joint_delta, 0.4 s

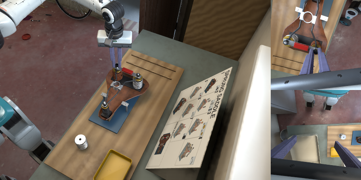R joints 129 14 -90 94 -51 97 -98, 342 -6 389, 0 0 -100, 0 100 0, 128. L joints 70 103 -70 103 94 -89 126, 303 566 170, 0 0 -100, -81 -59 0, 14. Torso joints 385. Base. Camera 746 100 870, -34 47 -81, 79 61 2

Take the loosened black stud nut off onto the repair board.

R502498501496502503499500 L522503527467505449430486 T498 B500500500
